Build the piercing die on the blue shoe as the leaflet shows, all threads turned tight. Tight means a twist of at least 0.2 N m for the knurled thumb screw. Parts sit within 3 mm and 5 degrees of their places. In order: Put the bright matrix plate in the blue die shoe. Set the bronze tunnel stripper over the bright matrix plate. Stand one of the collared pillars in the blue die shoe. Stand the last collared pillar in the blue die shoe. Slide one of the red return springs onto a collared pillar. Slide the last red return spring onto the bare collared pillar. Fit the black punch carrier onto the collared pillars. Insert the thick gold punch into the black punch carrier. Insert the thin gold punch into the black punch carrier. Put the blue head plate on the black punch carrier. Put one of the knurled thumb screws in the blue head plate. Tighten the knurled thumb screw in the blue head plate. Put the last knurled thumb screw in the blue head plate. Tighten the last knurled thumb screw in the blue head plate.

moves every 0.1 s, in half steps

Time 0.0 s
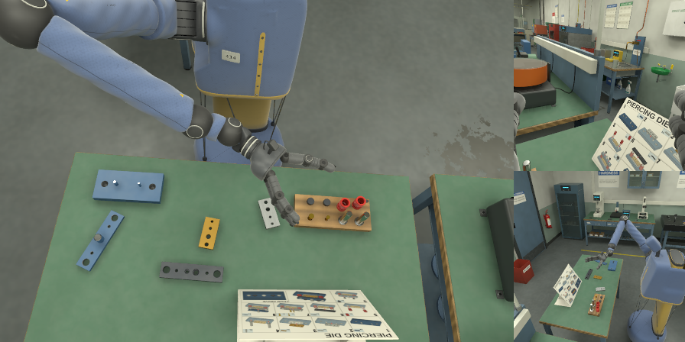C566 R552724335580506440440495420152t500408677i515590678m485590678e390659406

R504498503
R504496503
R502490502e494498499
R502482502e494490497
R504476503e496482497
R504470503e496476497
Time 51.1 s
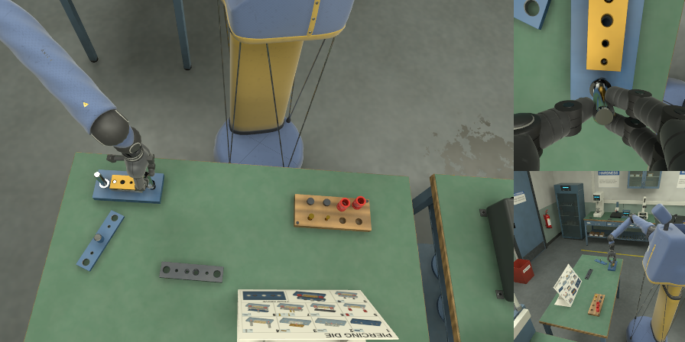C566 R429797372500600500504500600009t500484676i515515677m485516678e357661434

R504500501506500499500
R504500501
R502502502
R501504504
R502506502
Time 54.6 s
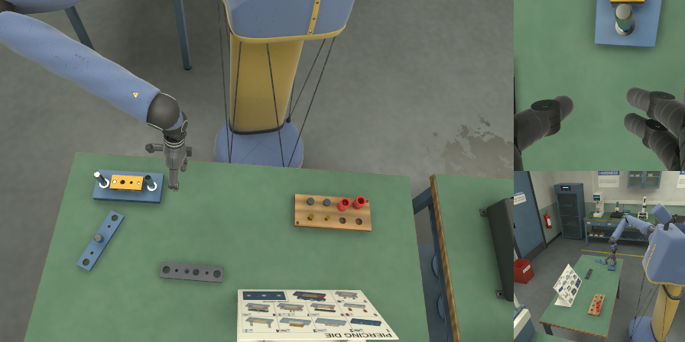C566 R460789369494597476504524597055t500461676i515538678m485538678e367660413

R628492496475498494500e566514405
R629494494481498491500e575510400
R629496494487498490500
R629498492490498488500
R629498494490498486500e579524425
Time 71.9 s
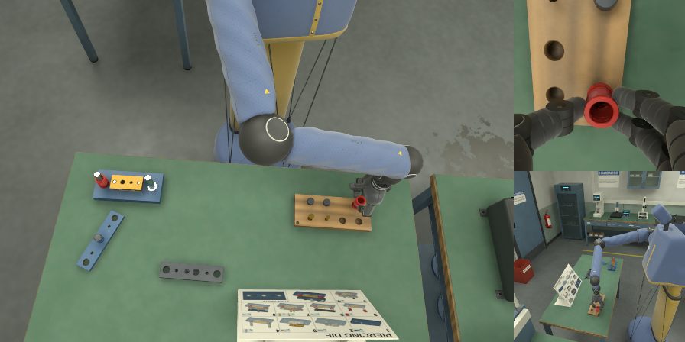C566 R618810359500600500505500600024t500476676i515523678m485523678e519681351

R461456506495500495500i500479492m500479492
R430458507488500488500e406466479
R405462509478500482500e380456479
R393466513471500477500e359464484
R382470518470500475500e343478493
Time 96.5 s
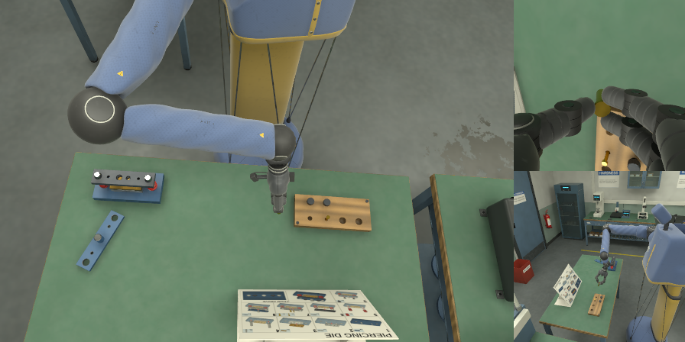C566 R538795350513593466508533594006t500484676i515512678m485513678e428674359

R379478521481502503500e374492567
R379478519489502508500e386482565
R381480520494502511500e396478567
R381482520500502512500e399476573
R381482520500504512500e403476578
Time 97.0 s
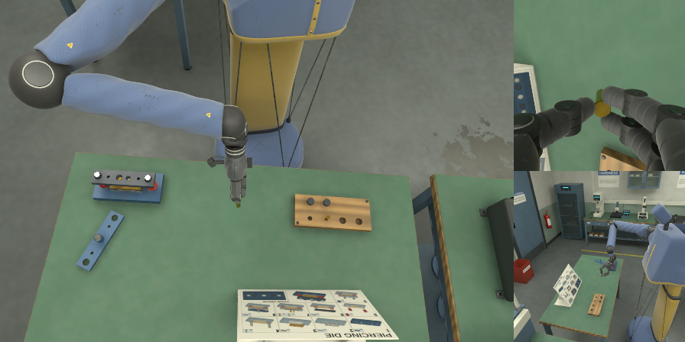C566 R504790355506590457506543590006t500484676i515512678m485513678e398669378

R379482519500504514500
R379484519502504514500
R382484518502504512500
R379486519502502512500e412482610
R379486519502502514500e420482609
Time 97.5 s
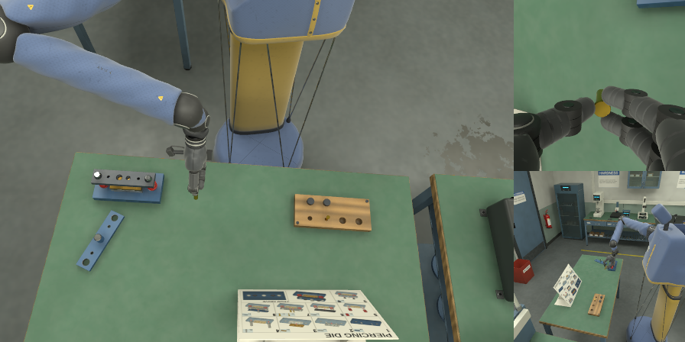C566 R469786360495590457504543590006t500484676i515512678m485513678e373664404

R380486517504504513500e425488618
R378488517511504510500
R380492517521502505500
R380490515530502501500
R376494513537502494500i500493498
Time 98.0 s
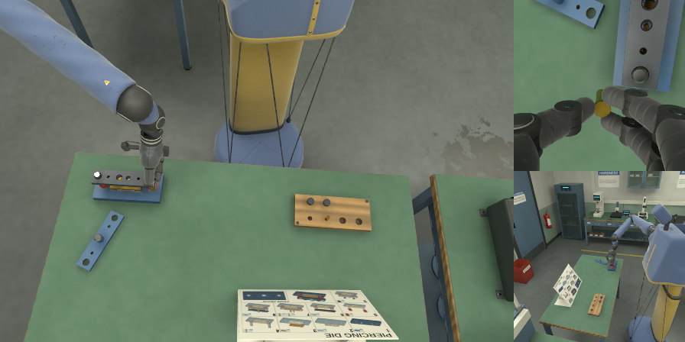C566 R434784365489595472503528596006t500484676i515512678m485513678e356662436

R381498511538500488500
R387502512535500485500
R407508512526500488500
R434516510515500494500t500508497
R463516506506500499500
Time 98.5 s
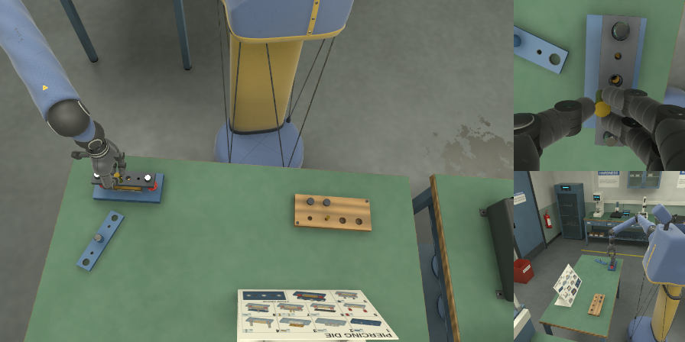C566 R407787368500600499505501600006t500484676i515512678m485513678e351662453

Rm500493497
Ri500494497
R504496503
hold
R501498506
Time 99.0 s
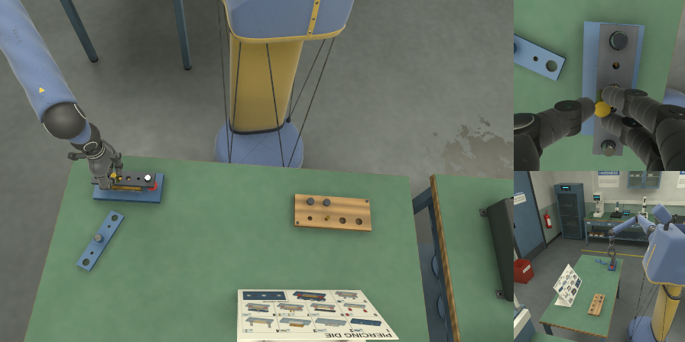C566 R405788369500600500505500600006t500484676i515512678m485513678e350662453

R502500512502500502500
R503502517
R503502519502500502500
R501502518504500503500
R502502514
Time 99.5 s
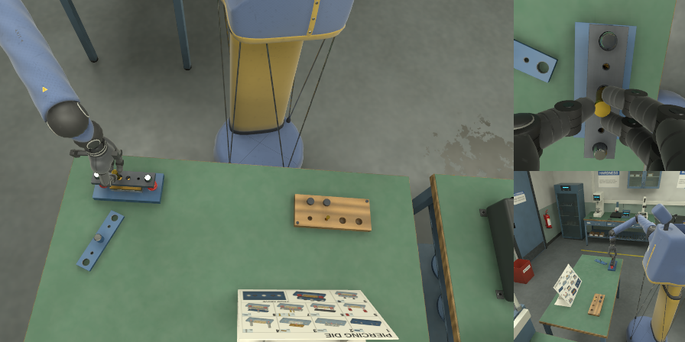C566 R405790372498600502504498600006t500484676i515512678m485513678e350662453

R503504509
R501506504
R502506502
R502508502
R502512502
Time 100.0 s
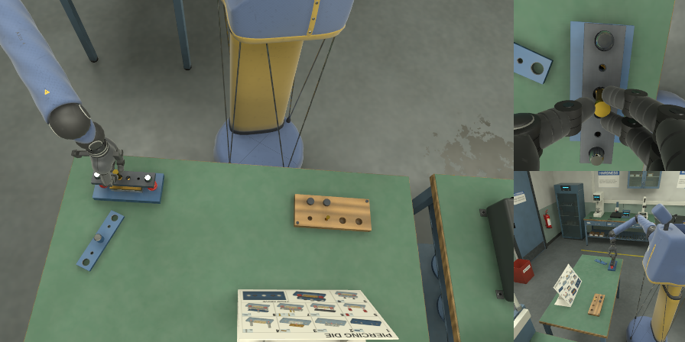C566 R405793373498600502504498600006t500484676i515512678m485513678e351663452

R502516502
R502522502e502498488
R502524502e504498486
R504520503e502500490
R501514504e501502494
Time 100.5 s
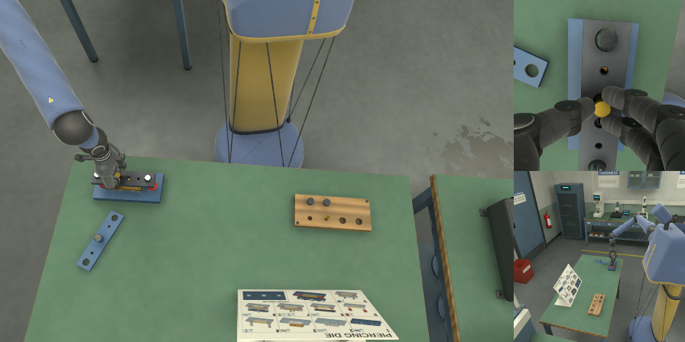C566 R405799373498600503504497600006t500484676i515512678m485513678e352663449

R502506502
hold
hold
R502494502t500507497i500494498
Rt500503499i500498499m500498499
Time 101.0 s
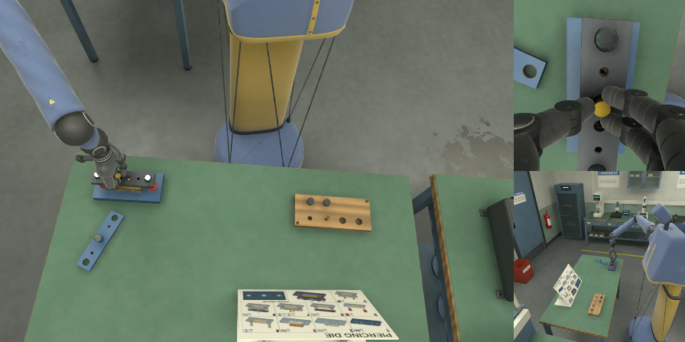C566 R405800373498600502504498600006t500484676i515512678m485513678e352663449

R502494502t500499500i500501500m500501500
R504490503t500498500i500502500m500502500
R512476500t500497500i500503500m500503500
R529462498495500503500t500496500i500504500m500504500
R561458496487500508500t500494500i500509500m500508500
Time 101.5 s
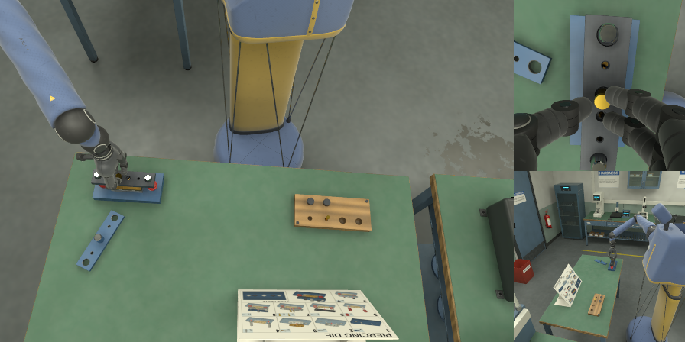C566 R407796373497600501504499600013t500480676i515516678m485516678e351662449

R592464492478500511500t500496500
R615472488470500513500i500505500
R623482489463500514500e526502423
R627488488462498510500e537502407
R626492488465498503500e544506404
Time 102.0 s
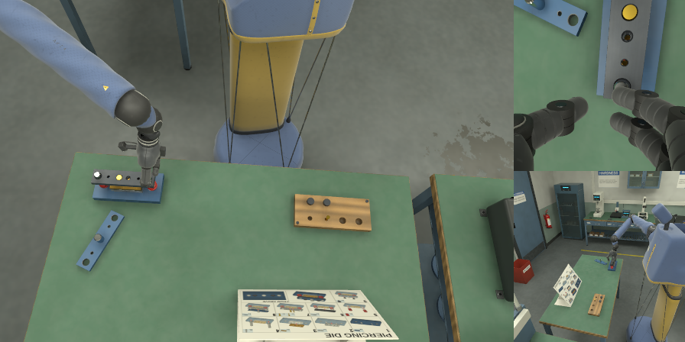C566 R438789368486595472503529596024t500476676i515523678m485523678e358662430

R626494488474498496500
R624494487485498492500
R624496485492498489500
R626500486496496487500e565508407
R624500485498496486500
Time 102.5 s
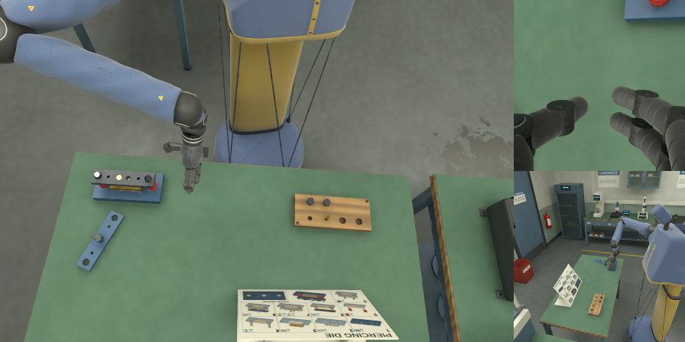C566 R472789363493591458504542591024t500476676i515523678m485523678e378665398

R626500484500498486500
R624504485500498488500
R626504484500496488500e576518431
R622504485500496486500e572514445
R622506485500496486500e573518449
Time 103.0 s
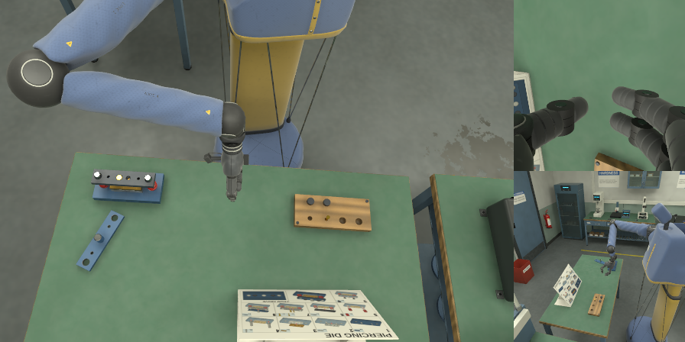C566 R507791358506591458507541591024t500476676i515523678m485523678e403669374

R622508485500498488500e575528449
R624506483500498488500e576528455
R624510483502496488500e579522460
R624512485507496491500
R626512482517498497500
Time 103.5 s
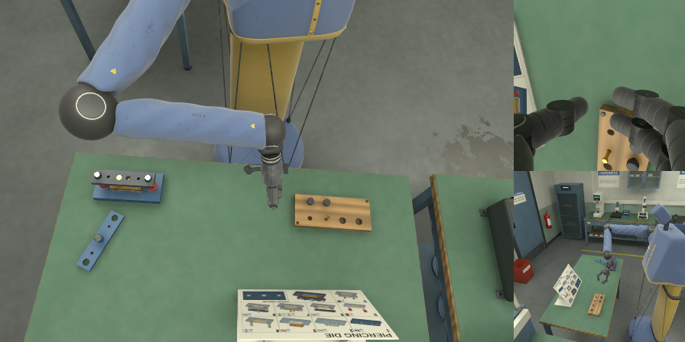C566 R541794352515591461508538592024t500476676i515523678m485523678e430675359

R624514481526500504500
R621514481533500509500e623522465
R615516480536500514500e628518470
R610522481534500516500
R608524483528500517500
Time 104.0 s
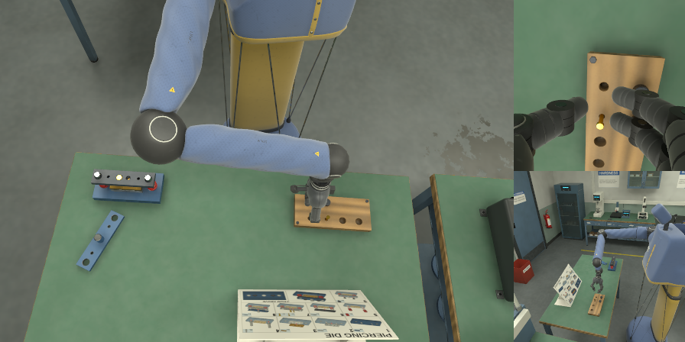C566 R574800347506599490506509599024t500476676i515523678m485523678e467679349

R583526489518500513500
R554526494509500507500
R522518499
R506506503
hold
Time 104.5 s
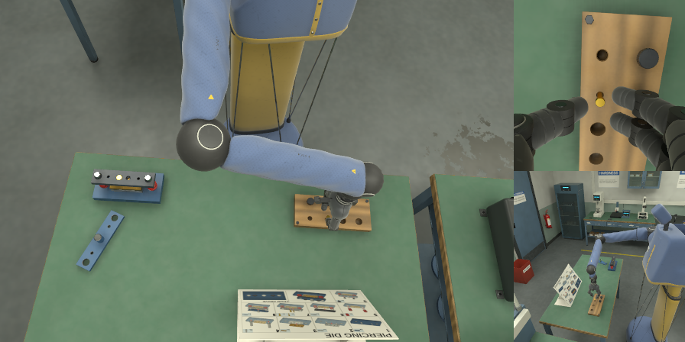C566 R586806345500600500506500600024t500476676i515523678m485523678e485683348

R502498502
hold
hold
hold
R502500502
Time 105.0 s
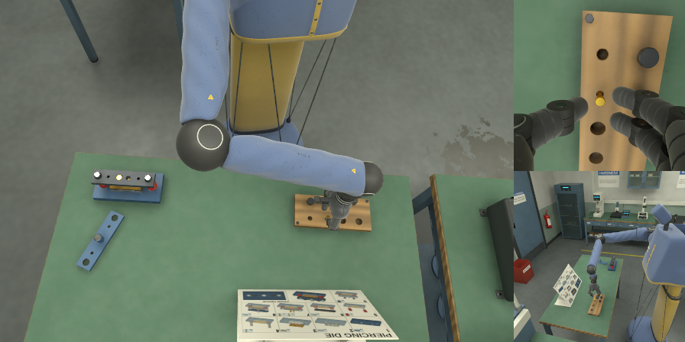C566 R587806345500600500506500600024t500476676i515523678m485523678e486683348

hold
hold
hold
R502516502
R501536504
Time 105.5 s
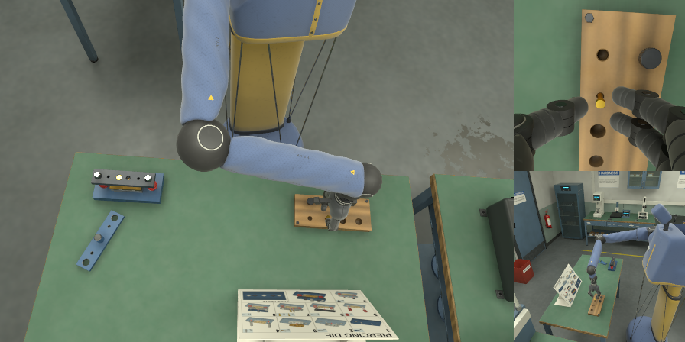C566 R586809345500600500506500600024t500476676i515523678m485523678e486684348

R501542504
R502534502
R502520502
hold
hold
hold
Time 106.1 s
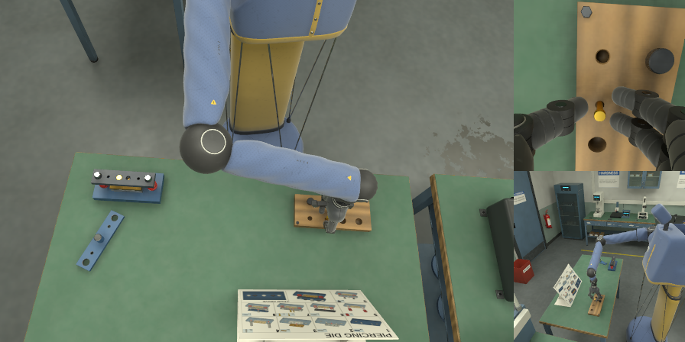C566 R587816345500600500506500600024t500476676i515523678m485523678e487689349

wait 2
Rt500507499m500494498
hold
Rt500507498m500494498
Rt500507498m500494498
Rt500507498m500494498
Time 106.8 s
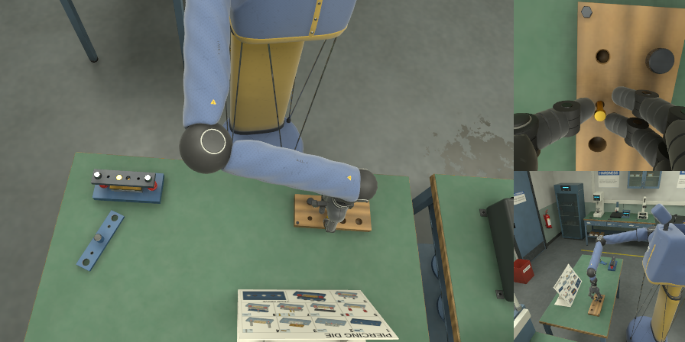C566 R587816345500600500506500600012t500484675i515523678m485516676e487689349

Rt500506499m500494498
Rt500505499m500494497
hold
Rt500505499
Rm500494498
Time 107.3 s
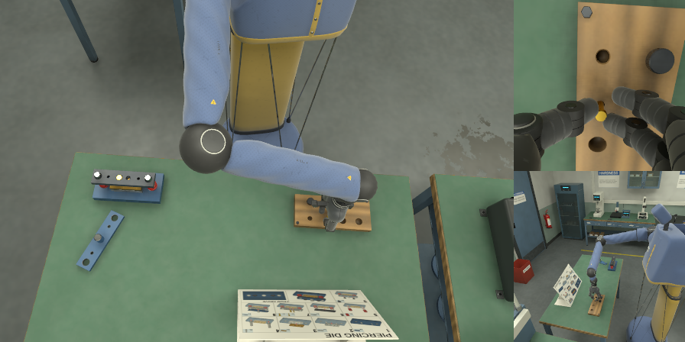C566 R587816345500600500506500600008t500488675i515523678m485515675e487689349

Rt500505499
hold
R502494502
R502472502
R499450504
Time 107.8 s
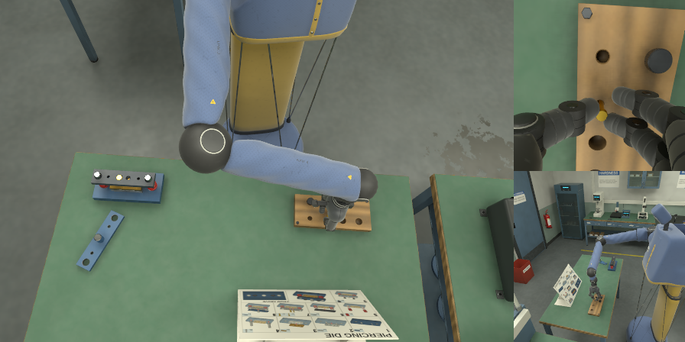C566 R587813345500600500506500600008t500489675i515523678m485516676e486688349

R487444506e475466494
R468452509496500497500e459458493
R435456512485500492500e409454498
R404462517476498486500e363466509
R389468521468498483500e345476520
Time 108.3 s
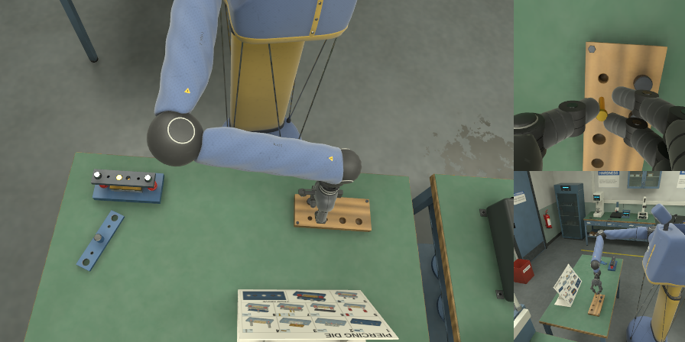C566 R573800347506599488506511599008t500489675i515523678m485516676e466677348

R389474523466500483500
R387474523466500486500
R381476524469500493500
R379478521476502498500e368492554
R375478521485502504500e379480558
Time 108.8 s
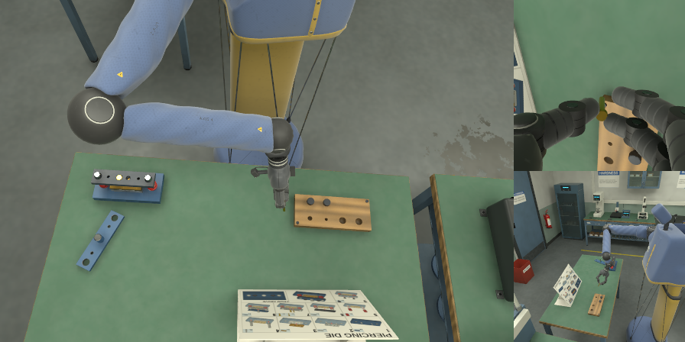C566 R540794352516590460508539592008t500489675i515523678m485516676e428674360

R375478521494502509500
R375482521498502512500
R376484519500504514500e399478563
R376482517500504514500e404474570
R378482517500504514500e401476577
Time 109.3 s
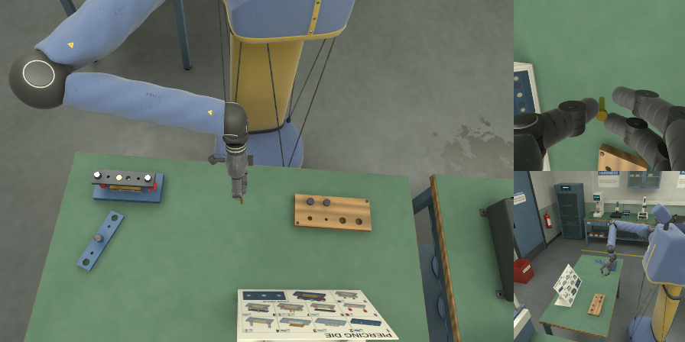C566 R504789357506590457507543590008t500489675i515523678m485516676e399668377

R375486521500504514500e399480587
R376484519500502514500e401480598
R373486520502502514500e404484608
R375486521504504515500e409490611
R378488517504504513500e416488618
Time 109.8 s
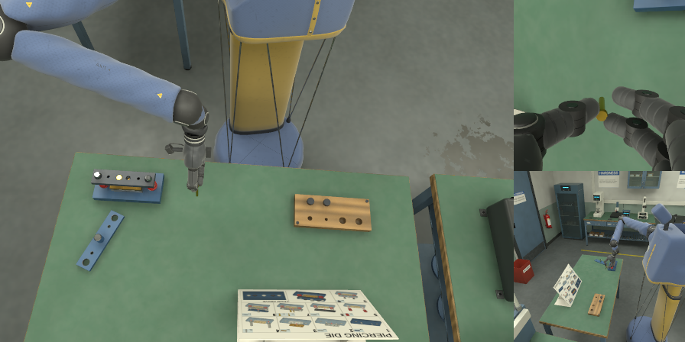C566 R468785362494590458503542590008t500489675i515523678m485516676e373663404

R376490517513504510500
R374492516521502507500
R372492514532502501500
R372494514539502494500
R376498513540500488500
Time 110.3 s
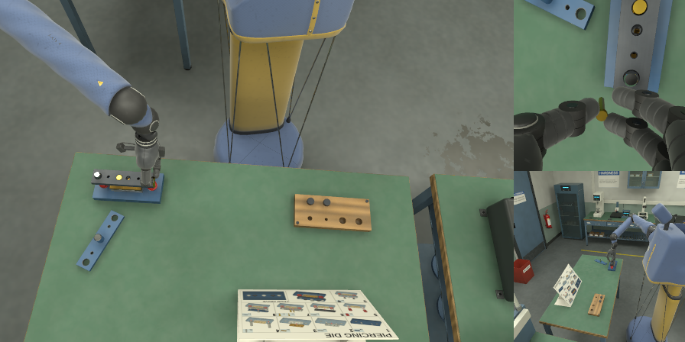C566 R432784366492598480504520598008t500489675i515523678m485516676e355661438

R383506512536500488500
R409512510524500490500
R442518507513500494500
R469514505
hold
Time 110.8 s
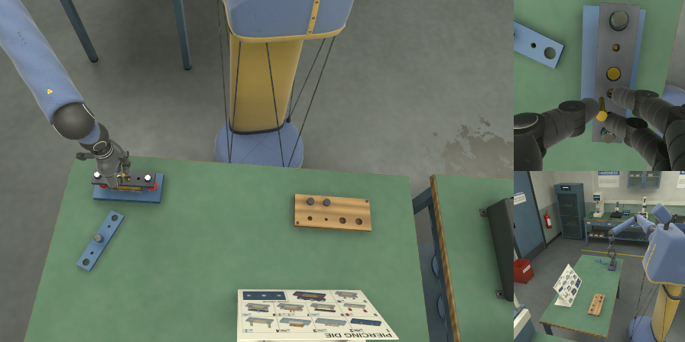C566 R410789369501600500504500600008t500489675i515523678m485516676e351661450

hold
R504496503
hold
R501498504
R503500509500500502500
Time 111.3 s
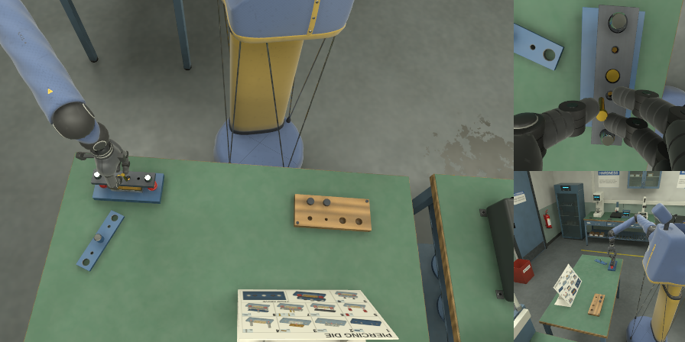C566 R410789369500600500504500600008t500489675i515523678m485516676e351661450

R504502515501500504500
R503502517
R503502517501500504500
R502502514
R500504510
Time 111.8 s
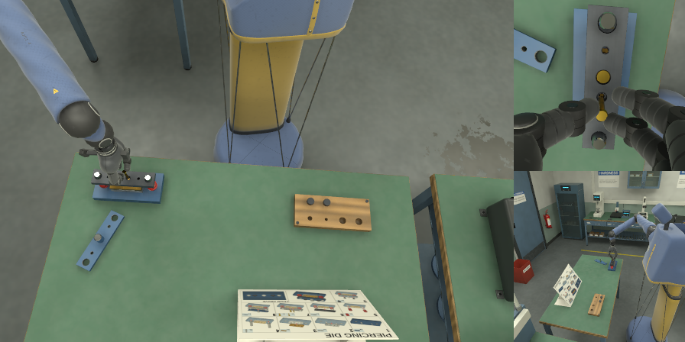C566 R411790373497600501504499600008t500489675i515523678m485516676e351662449

R501506506
R502506502
R502508502
R504512503
R504516503
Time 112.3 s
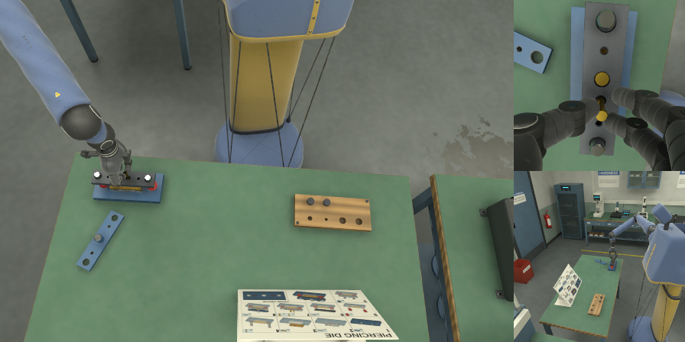C566 R411794373497600501504499600008t500489675i515523678m485516676e352662448

R502520502
R502524502
R502522502
R502514502
R502508502
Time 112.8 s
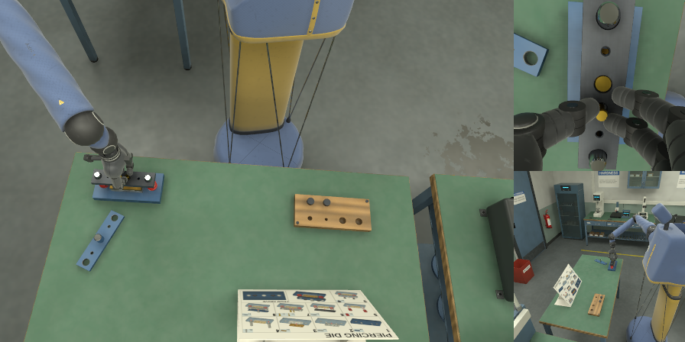C566 R411800373497600501504499600008t500489675i515523678m485516676e352663446

hold
hold
hold
hold
hold
R502494502
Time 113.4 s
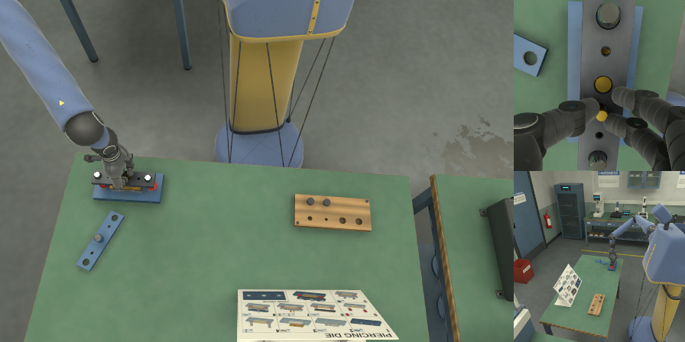C566 R410800373497600501504499600008t500489675i515523678m485516676e352663446

hold
R502496502
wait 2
R502496502t500503499m500496498
R502494502t500501500m500499500
R502492502t500499500i500501500m500501500
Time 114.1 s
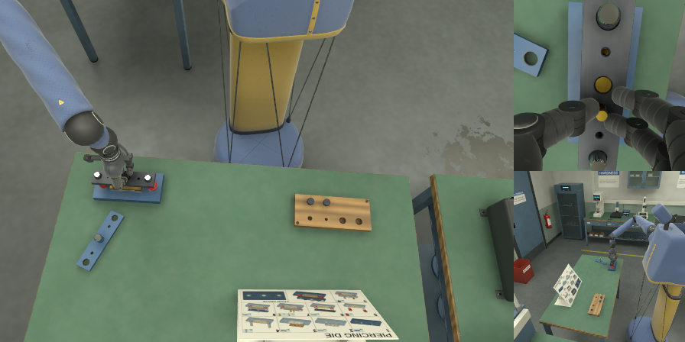C566 R410800373497600501504499600009t500488675i515523678m485516676e352663446

R502490500t500497500i500503500m500502500
R499480496500496500500t500496500i500504500m500503500
R496468487498488502500t500492500i500506500m500506500
R491472470491476507500t500483501i500511500m500514501
R484482451484462514500t500484501i500508500m500511502
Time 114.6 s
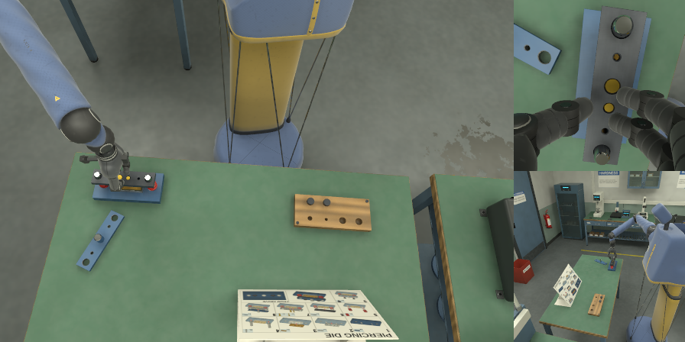C566 R409795369495600497494502600025t500479676i515529678m485523676e352662447

R478496436479452519500i500503500e502496490
R473506427476444523500t500495500i500499500m500503501e502496490
R468512418484438522500
R465518411495436517500
R465524411511438506500
